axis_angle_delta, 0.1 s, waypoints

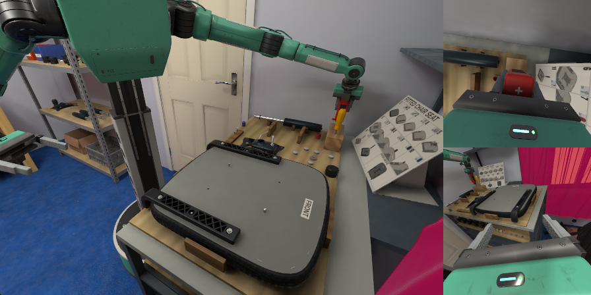R 292 -316 229, 63 73 -27, 76 -65 -1, 110. L 537 849 183, -13 32 -94, 93 36 -1, 42. Base. Camera 947 -195 523, -70 51 -51, 59 80 -1

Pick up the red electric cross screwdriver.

right position: 0.0 -0.1 0.0; rotation: 0.39 -0.29 0.87 0.5
left position: 0.0 0.0 5.7; rotation: 0.61 -0.78 0.13 0.3; gripper: 3.2
base: 0.1 0.0 -0.1
